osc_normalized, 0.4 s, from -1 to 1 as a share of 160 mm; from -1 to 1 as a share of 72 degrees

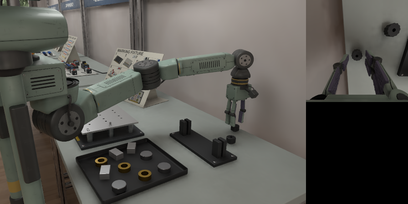R 876 -160 911, 0 0 -100, -98 18 0, 46. Base. Camera 9 -705 1305, 59 74 -31, 78 -63 0

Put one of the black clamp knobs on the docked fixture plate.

[0.002, -0.005, -0.137, 0.000, 0.000, 0.000, 0.23, 0.000, 0.000, 0.000]
